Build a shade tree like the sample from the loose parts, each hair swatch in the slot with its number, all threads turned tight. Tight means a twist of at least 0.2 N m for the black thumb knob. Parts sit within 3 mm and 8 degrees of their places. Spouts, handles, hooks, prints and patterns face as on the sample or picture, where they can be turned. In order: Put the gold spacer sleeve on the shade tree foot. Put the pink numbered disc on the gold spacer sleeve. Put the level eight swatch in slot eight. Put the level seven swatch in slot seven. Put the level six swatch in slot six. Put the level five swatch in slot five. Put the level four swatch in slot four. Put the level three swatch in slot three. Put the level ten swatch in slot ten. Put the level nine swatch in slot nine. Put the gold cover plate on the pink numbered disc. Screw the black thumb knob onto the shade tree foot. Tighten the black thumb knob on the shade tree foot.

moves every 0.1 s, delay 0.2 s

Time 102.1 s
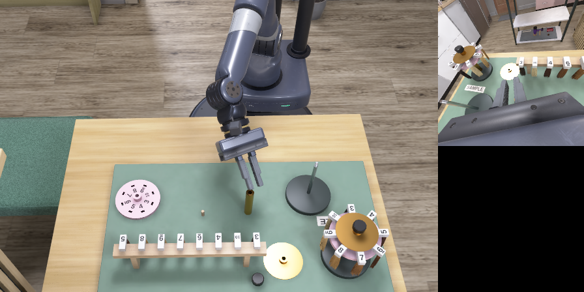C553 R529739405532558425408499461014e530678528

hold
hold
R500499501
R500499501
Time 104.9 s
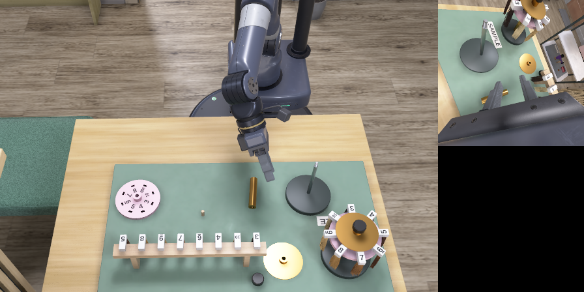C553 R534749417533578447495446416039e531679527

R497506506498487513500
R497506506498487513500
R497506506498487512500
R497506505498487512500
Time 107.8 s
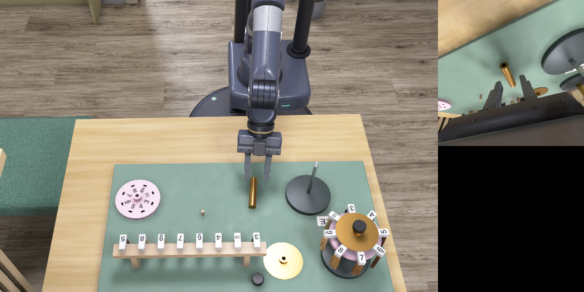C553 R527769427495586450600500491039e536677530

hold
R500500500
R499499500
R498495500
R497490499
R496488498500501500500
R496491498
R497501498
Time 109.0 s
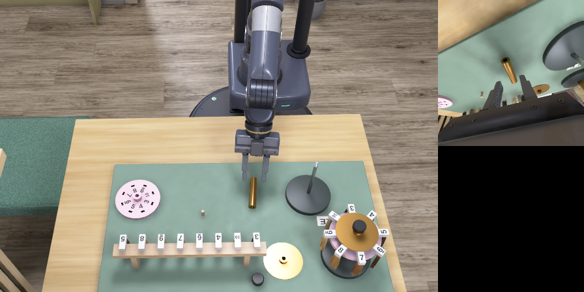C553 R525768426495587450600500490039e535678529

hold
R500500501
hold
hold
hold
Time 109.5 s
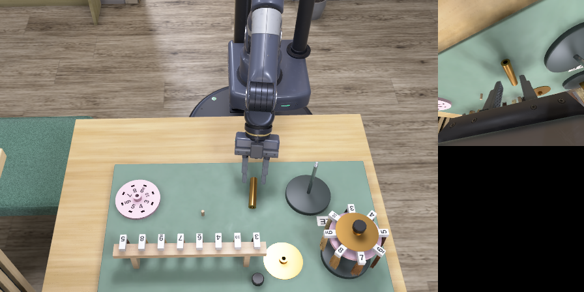C553 R525769426495587450600500490039e535678528

hold
hold
hold
R499500500
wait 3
R499504499
R499510497500500500495
R499514495
R499516494
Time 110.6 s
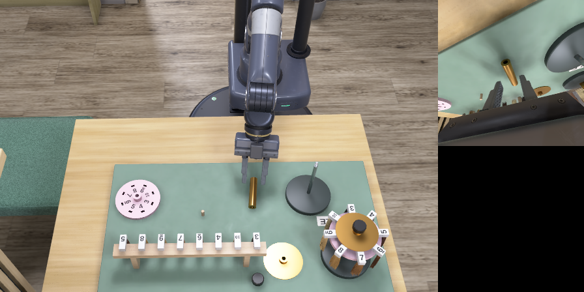C553 R525770425495587450600500490039e535678528

R499513495
R499509497
R500504498
hold
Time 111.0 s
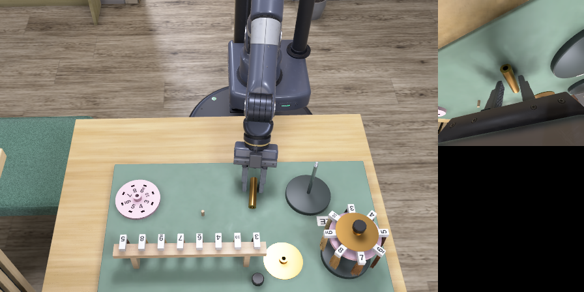C553 R524777423495587450600500490034e534681522

hold
hold
R499500501
R499501501500499500500
R500502501
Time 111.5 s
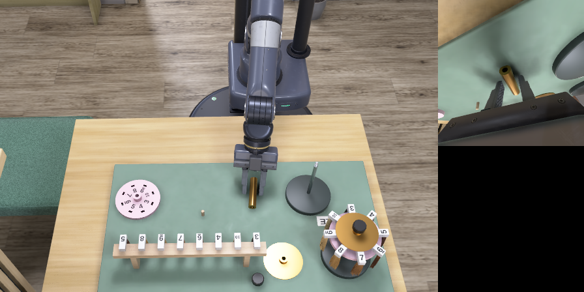C553 R524777422495587450600500490034e534681522

R500502501
R500502501
R500500500
hold
hold
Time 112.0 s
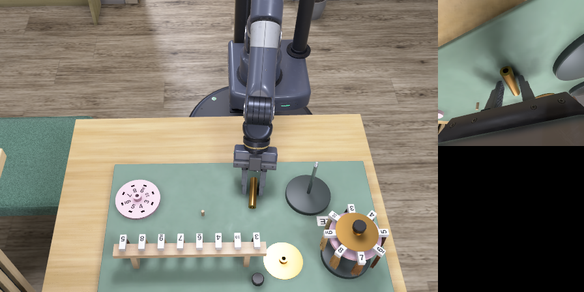C553 R524778422495586450600500491034e534681522

hold
hold
hold
R500500501500500500481
R500499501
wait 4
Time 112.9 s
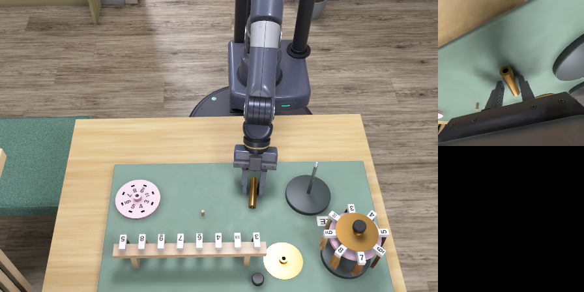C553 R524778422495587450600500491024e534681522

hold
hold
R499499500500500500495
hold
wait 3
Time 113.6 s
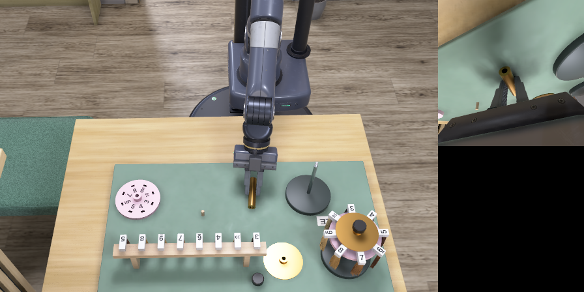C553 R524778422495587450600500491018e534681521

R500493501
R500485501
R501473501500501498500
R502465500500503497500
R503470500501507493500
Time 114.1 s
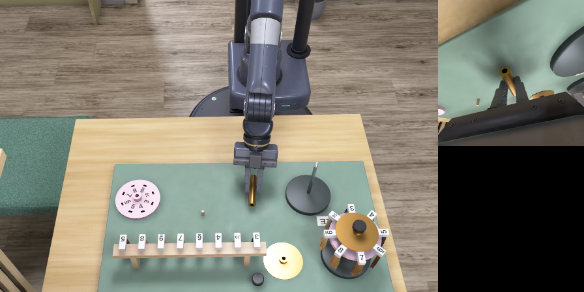C553 R524771422496587450600499491018e534680524

R506479500502510490500
R507487500502512488500
R508490499502512487500
R508491499503513486500
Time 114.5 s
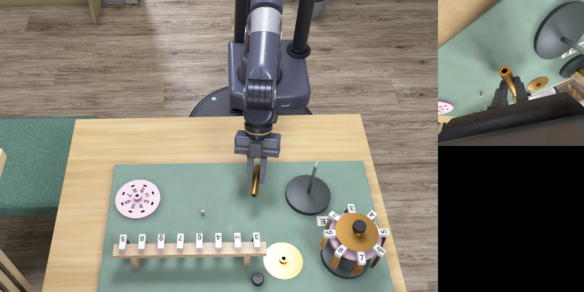C553 R527761422501588453596486477018e535678527

R508492499503513487500
R508492500502512487500
R508491499502512487500
R508491499502513487500
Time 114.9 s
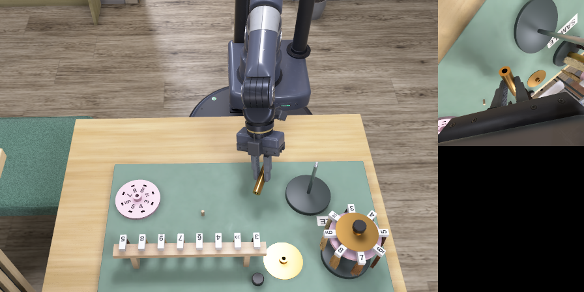C553 R530758421510589455585469458018e534679527

R508491499502513487500
R508490499502513487500
R508491499502512487500
R508491499502512487500
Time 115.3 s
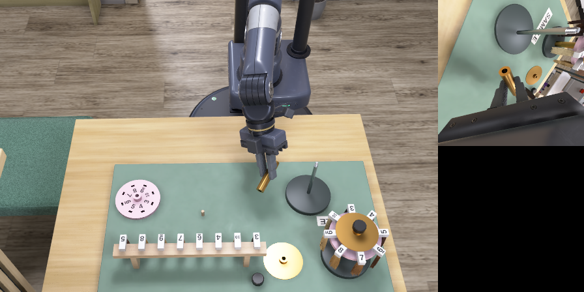C553 R534755421518588455570457443018e534679527

R508491499502512487500
R508490499502513487500
R507490499502513487500
R508490499503513487500
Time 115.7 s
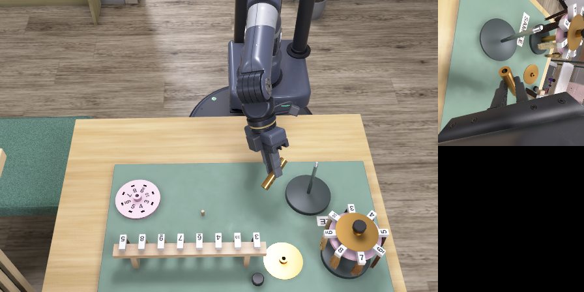C553 R537751420526585454548447430018e533678527

R508491498503512486500
R508491498502512487500
R507490499502513487500
R508489499502513487500
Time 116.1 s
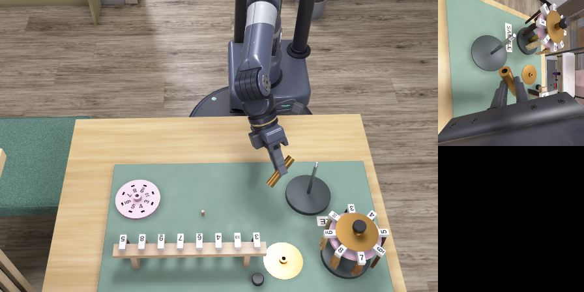C553 R541747419535580451519443420018e533678528

R507490498502513487500
R507491498502512487500
R507490499502512487500
R507490499502513487500
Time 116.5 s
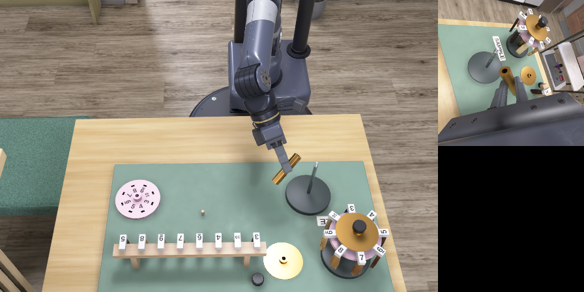C553 R545742418540574446491444417018e533677530

R508490498502513487500
R507490498502512487500
R506490498502512487500
R507490498503513487500
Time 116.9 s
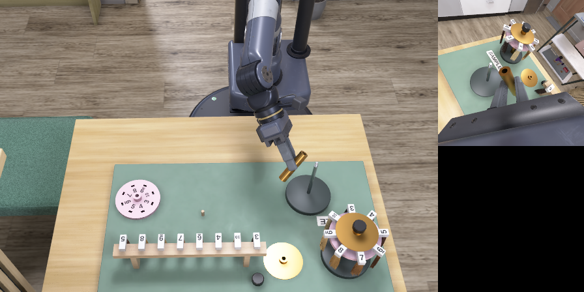C553 R548739417543568441468450419018e534677532

R507490498503513487500
R506490498502513487500
R506490498502513487500
R507490498502513487500
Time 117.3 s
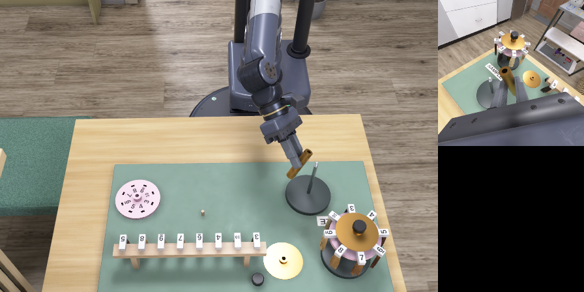C553 R551734416544561434441464428018e535676535

R506490498502512487500
R506490499502512487500
R506490499502513487500
R507490498502513487500
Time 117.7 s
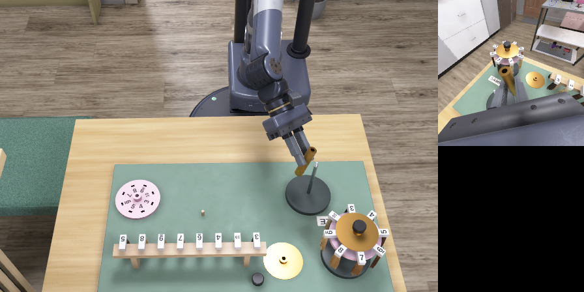C553 R554730415542555428422480440018e536675538

R508491499502512487500
R513495503502509490500
R517498507501506494500
R513500506500503497500
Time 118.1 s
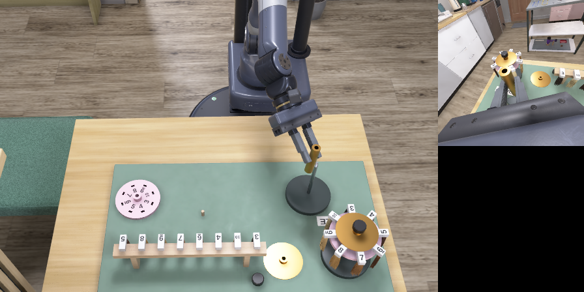C553 R558727414538550422411497454018e538674541

R507500504500501499500
R503500502
hold
R500500501
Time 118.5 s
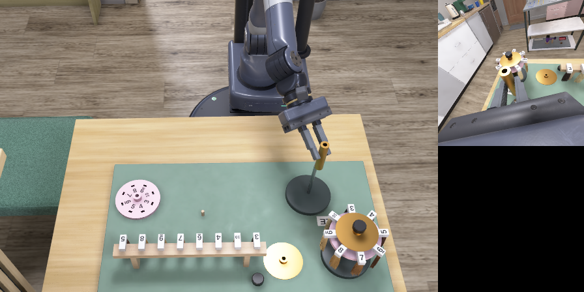C553 R562727416537549421410500457018e539673543

hold
R500499501
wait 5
R499500502
R499500504
R499500505
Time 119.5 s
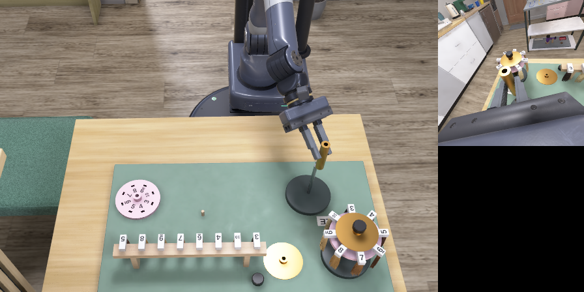C553 R563727416537549421410500457018e539673543

R498500506
R498500506
R499500506
R499501505
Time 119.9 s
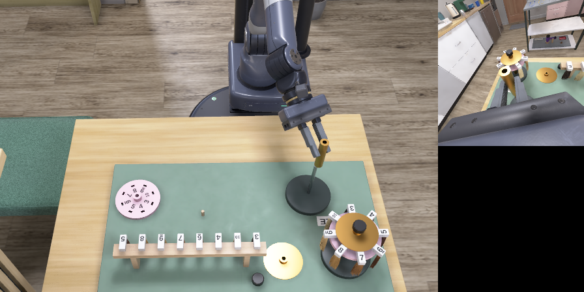C553 R562728418537549421410500457018e539673544

R499501504
R499503503
R499504502
R499505501
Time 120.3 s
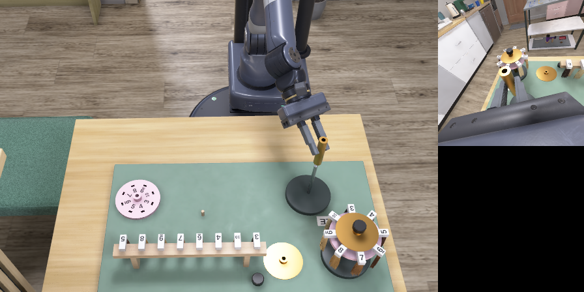C553 R562729420537549421410500457018e539673546

R499505500
R499505500
R500505500
R500505501
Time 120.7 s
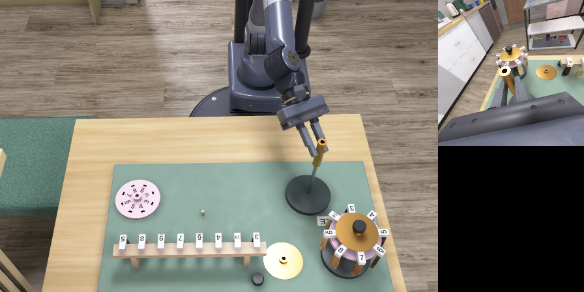C553 R562731420537549421410500457018e539673545

R500504501
R499503501
hold
hold
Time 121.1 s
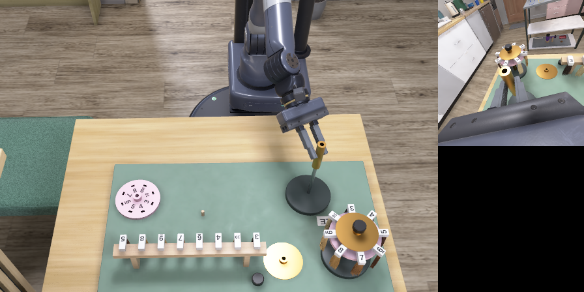C553 R562733420537549421410500457018e539673545

hold
R500506501
R499513501
R500521501501500500500
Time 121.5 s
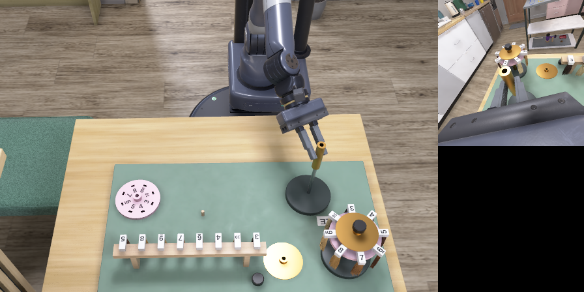C553 R562733420537549421410500457018e539673545

R500528501
R499532501
R499532501
R499532501
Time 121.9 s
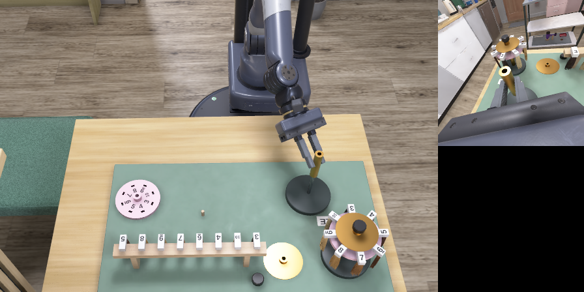C553 R562746420537550421410500457018e539674539

R500531502
R500529502
R499525502
R499517502
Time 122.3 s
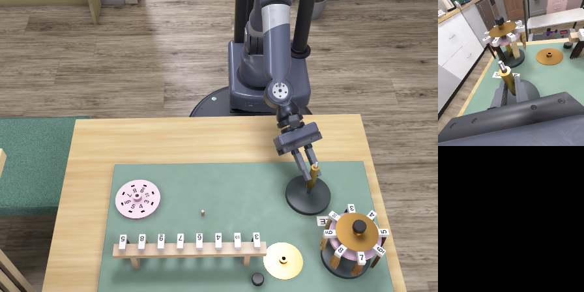C553 R562759420537549421410500457018e539677532

R500509502
hold
hold
R500499500500500500500
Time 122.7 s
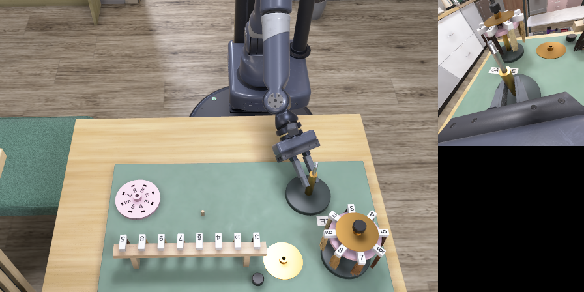C553 R562764420537549421410500457018e539678528

hold
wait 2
R500499501500500500511
hold
hold
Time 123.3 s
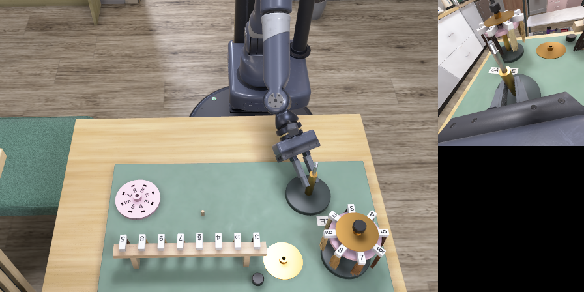C553 R562764420537549421410500457018e539678528

R499500500
hold
hold
hold
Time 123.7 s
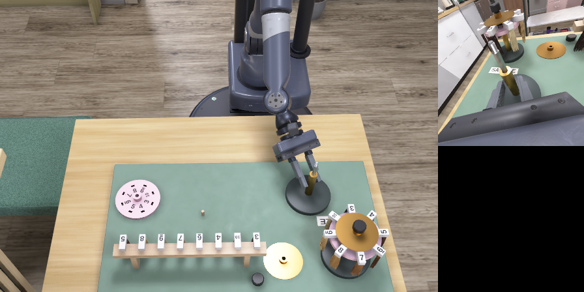C553 R562764420537550421410500457029e539678528

R497498507500500500504
R493498514500500500515
R484496520
R475495521
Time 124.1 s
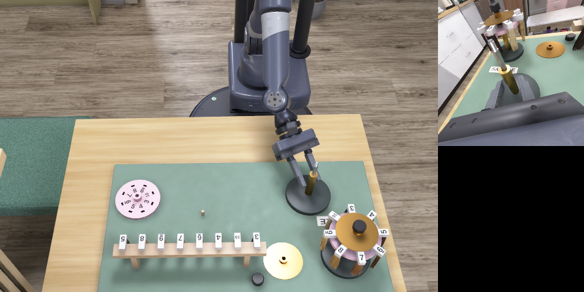C553 R561764423537550421410500457042e538677531

R462496514501499500500
R451498505
R447500500502498501500
R447500498
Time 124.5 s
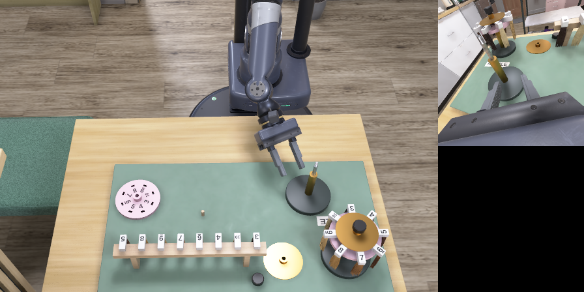C553 R545762429538550422410500456044e533675536

R445500497501499501500
R446500497501499501500
R447500497
R446500496501499500500
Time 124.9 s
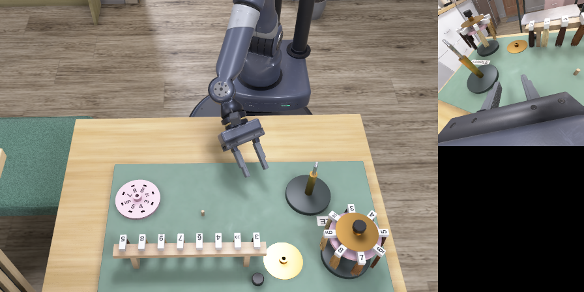C553 R521762428539552424411500454044e525678532

R446499496501499500500
R447500497501499501500
R448500497501499501500
R447499496501499501500
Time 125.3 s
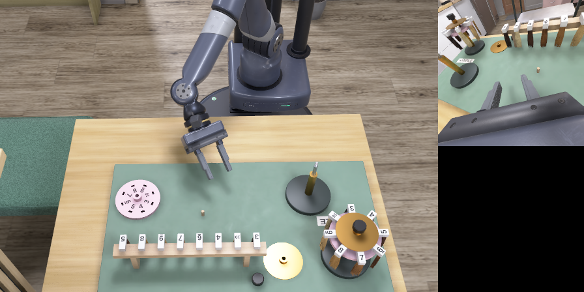C553 R497762427540554426412500452044e513682527

R447499497501499501500
R447500497501499501500
R447500497501499501500
R447500497
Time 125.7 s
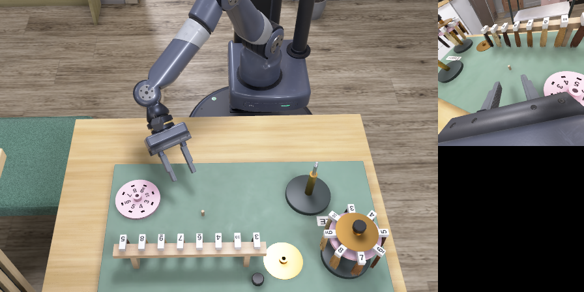C553 R474762425541556428413500451044e500690522

R448501496501499501500
R454504496
R467509495
R482511495500500500500
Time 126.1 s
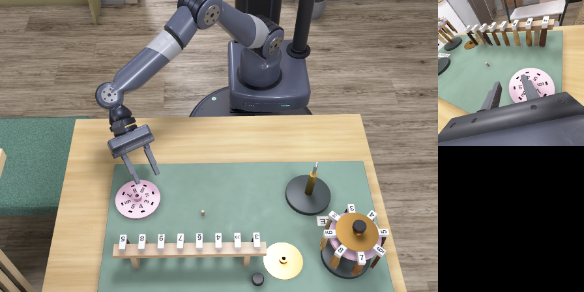C553 R451763424542558430414500449044e486703517

R492509496
R498505498
R501502500
R502501500
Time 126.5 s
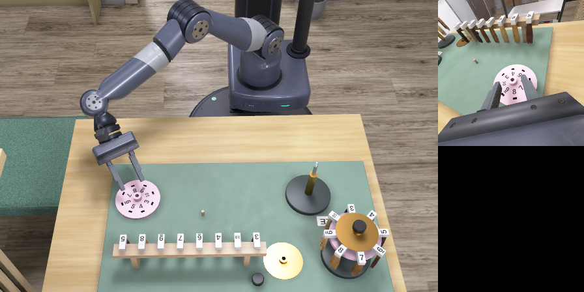C553 R445767422542558430414500449044e482708515

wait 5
R501499501
hold
hold
R503502498
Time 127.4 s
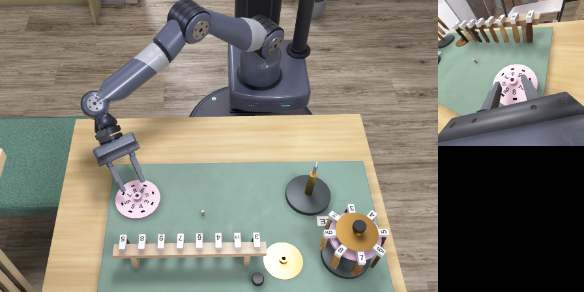C553 R446768422542558430414500449044e483708515

R504505495500500501491
R506510491
R507513489
R506512491
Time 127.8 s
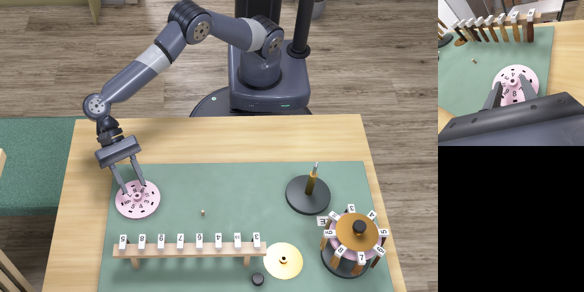C553 R447770419541558430414500449035e483709513

R503508495
hold
R501500500
R501499501500500500481
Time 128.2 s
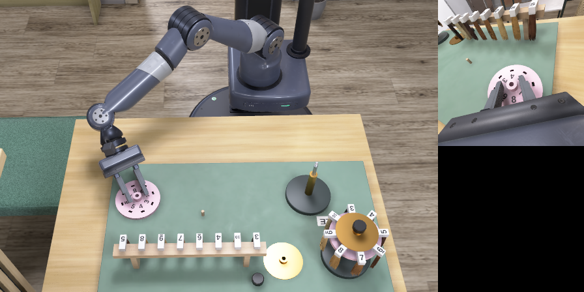C553 R449775416541558430414500449035e483711511

hold
hold
hold
hold
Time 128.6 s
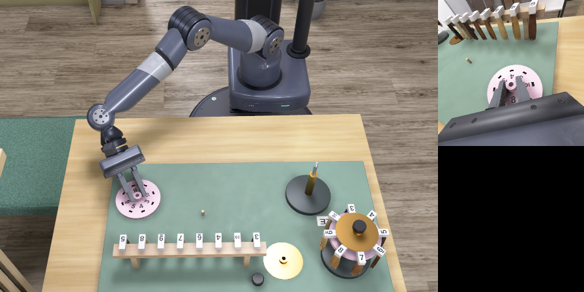C553 R449775417541558430414500449022e483711511

hold
R500493500500500500494
R502486500
R512478501
R523473502500501500500
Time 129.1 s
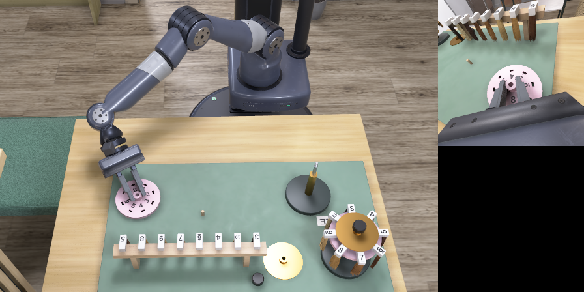C553 R449772416541558430414500449021e483710512

R534471502
R541473502
R545474502500501500500
R546474502
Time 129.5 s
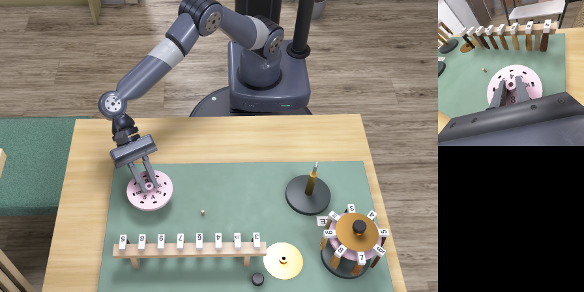C553 R463761417541558429413500450021e494698516

R546476502
R546478502500501500500
R548478502
R547479502
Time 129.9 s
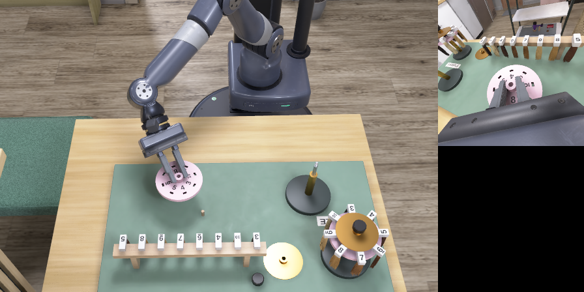C553 R483751417539558429412500452021e508687522

R547480502500501500500
R547481502
R548482502
R548484502500501500500
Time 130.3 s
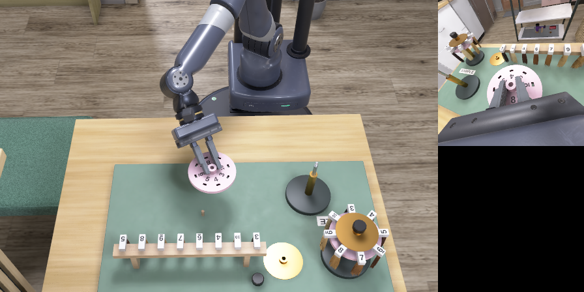C553 R504742418538558428412500453021e520679529

R549485502
R550486502500501500500
R549488502
R549489502500501500500
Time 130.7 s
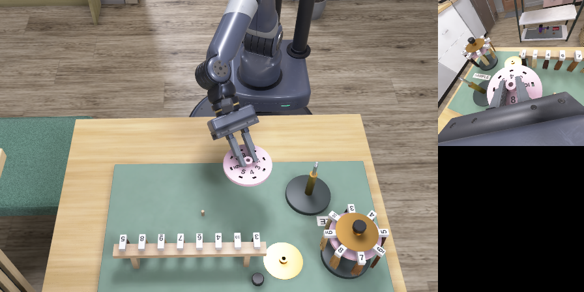C553 R526736418537559428411500455021e530675537

R550490502
R550491502500501499500
R548494503
R542498502499501500500
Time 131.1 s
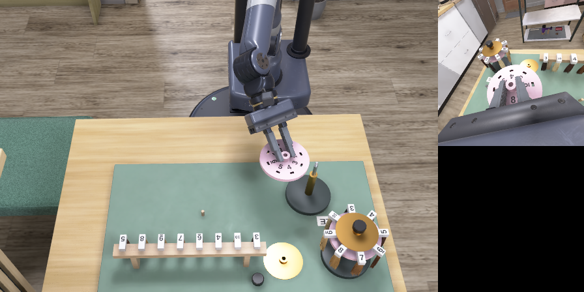C553 R545732419535559427410500456021e535674541

R531503502
R518507501500500500500
R508507501
R501504501
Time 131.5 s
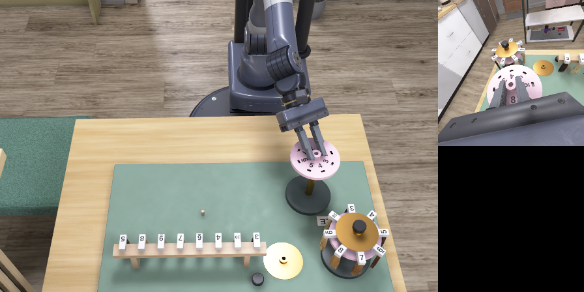C553 R562733419534558426410499457021e539673543

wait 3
R500499500
R500500500
R499501501
R498503501
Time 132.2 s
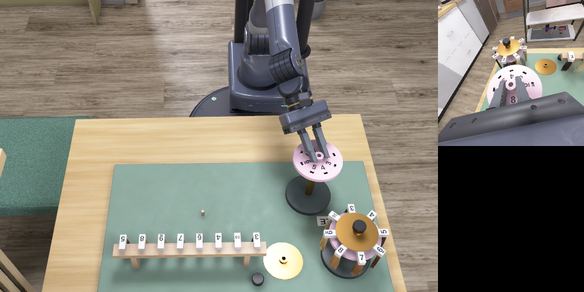C553 R562734419535558427410500457021e539673542

R499503501
R499504501
R499504501
R499504501
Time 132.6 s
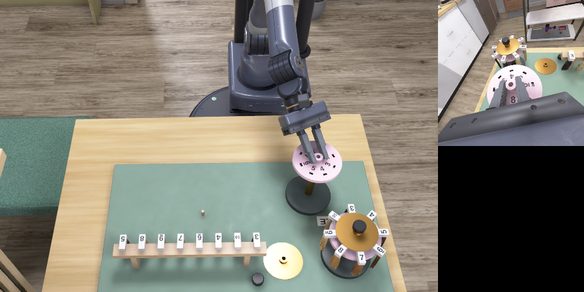C553 R562735419535558427410500457021e539674542

R500504501
R500504500
R500504500
R499504501
